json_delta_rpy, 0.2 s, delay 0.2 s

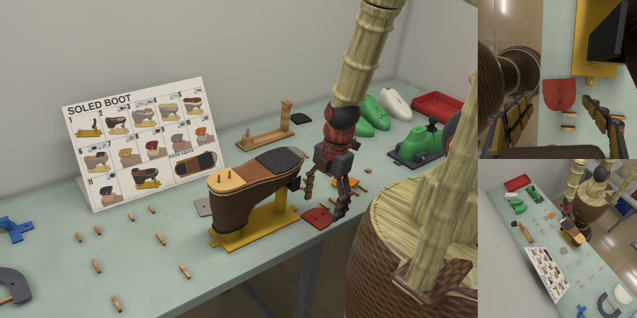R 357 -2 52, 0 6 -100, 100 7 0, 95. Base. Camera -251 759 835, 66 -50 -56, -60 -80 2

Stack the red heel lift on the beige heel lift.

{"arm": {"position": {"x": 0.2, "y": 0.6, "z": -8.4}}}
